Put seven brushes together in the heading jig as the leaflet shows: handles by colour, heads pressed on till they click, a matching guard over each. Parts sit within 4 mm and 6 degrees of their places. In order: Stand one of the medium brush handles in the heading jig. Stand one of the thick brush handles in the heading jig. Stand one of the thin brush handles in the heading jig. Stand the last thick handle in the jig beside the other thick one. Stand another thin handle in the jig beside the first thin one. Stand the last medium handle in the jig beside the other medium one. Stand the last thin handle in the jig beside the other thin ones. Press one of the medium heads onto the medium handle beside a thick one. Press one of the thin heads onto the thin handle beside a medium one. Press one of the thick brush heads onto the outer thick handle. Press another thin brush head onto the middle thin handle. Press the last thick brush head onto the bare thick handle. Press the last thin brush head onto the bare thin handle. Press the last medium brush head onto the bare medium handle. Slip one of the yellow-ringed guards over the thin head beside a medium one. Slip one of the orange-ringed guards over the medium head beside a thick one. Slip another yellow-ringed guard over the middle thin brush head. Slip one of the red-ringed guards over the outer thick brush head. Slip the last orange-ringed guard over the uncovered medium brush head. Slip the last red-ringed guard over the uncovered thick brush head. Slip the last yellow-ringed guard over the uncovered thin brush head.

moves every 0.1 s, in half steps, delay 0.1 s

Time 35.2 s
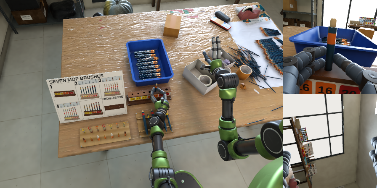C558 R601688440484474595504403474126t500425646i512574647m488574647e621740316 L534764418474500597597500526011t500514646i512486647m488486647e532731279

Li500496500m500496500
Lt500503500
Lt500502500m500499500
hold
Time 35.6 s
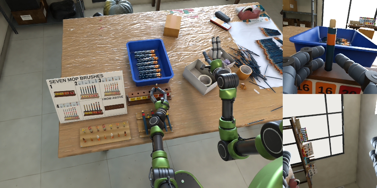C558 R601688440484474595504403474126t500425646i512574647m488574647e621740316 L534764418474500597597500526018t500517646i512482647m488482647e532731279

Lt500501500
L499498493
L500496487
L503494475
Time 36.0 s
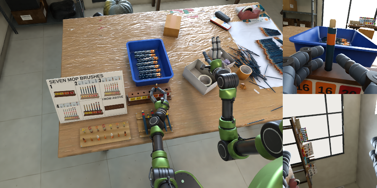C558 R601688440484474595504403474126t500425646i512574647m488574647e621740316 L534764418474500597597500526020t500519646i512482647m488482647e532731279

L505490458497502500500
L502486445491504495500
L494480438483506491500
L483478440473508486500
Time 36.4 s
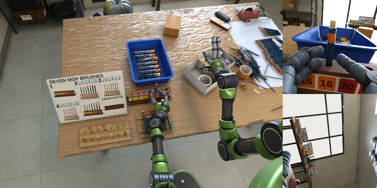C558 R601688440484474595504403474126t500425646i512574647m488574647e621740316 L535763413475502597597500525020t500519646i512482647m488482647e533734273

L475478443466512483500
L469482448461512480500
L466484451457514478500
L464486452454514478500
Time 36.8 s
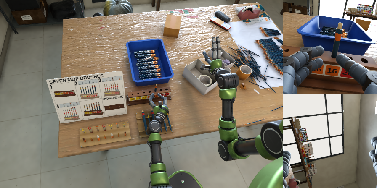C558 R601688440484474595504403474126t500425646i512574647m488574647e621740316 L533760404482519596598495519020t500519646i512482647m488482647e531738262

L464486452454514478500
L464486452454514478500
L466486451454514478500
L466486453454514478500
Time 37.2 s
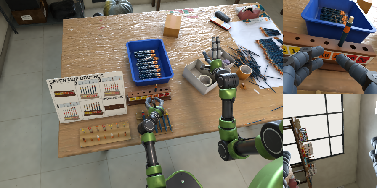C558 R601688440484474595504403474126t500425646i512574647m488574647e621740316 L528758397493543590598487514020t500519646i512482647m488482647e529739259

L467490455454514478500
L466494458454514478500
L468504459454514478500
L467510462456516476500
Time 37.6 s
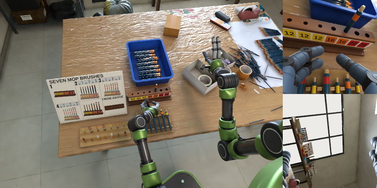C558 R601688440484474595504403474126t500425646i512574647m488574647e621740316 L523757389506564576597478511020t500519646i512482647m488482647e525737262

L467516462456516476500
L469520464456516476500
L469520464454514478500
L469522464454514478500
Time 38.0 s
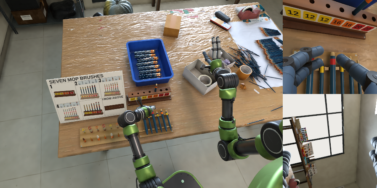C558 R601688440484474595504403474126t500425646i512574647m488574647e621740316 L518760383522579558594468509020t500519646i512482647m488482647e520735269

L469522464454514478500
L467524465454516478500
L470524465456516476500
L472526468458514480500
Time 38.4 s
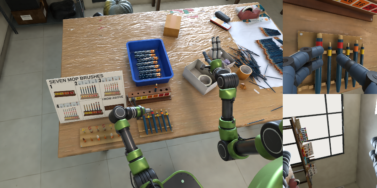C558 R601688440484474595504403474126t500425646i512574647m488574647e621740316 L513764377536587535590458511020t500519646i512482647m488482647e514730277

L482532471462512481500
L494538479472510487500
L507546487483506491500
L519548492
